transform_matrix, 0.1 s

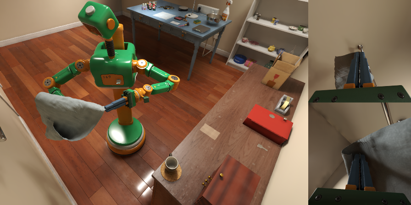R 416 -232 1038, 56 2 83, 83 5 -56, 2. L 462 43 1046, 67 -73 16, -31 -8 95, 2. Camera 908 200 1554, -69 6 -72, 4 100 5
right matrix: 0.054 0.825 0.562 0.416 -0.998 0.053 0.018 -0.232 -0.015 -0.562 0.827 1.038; gripper: 0.002
left matrix: 0.680 -0.305 0.667 0.462 0.681 -0.075 -0.729 0.043 0.272 0.949 0.156 1.046; gripper: 0.002

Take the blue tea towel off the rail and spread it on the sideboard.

right matrix: 0.062 0.823 0.564 0.420 -0.998 0.058 0.025 -0.214 -0.012 -0.564 0.825 1.045; gripper: 0.000
left matrix: 0.666 -0.311 0.678 0.464 0.691 -0.084 -0.718 0.061 0.280 0.947 0.159 1.054; gripper: 0.000
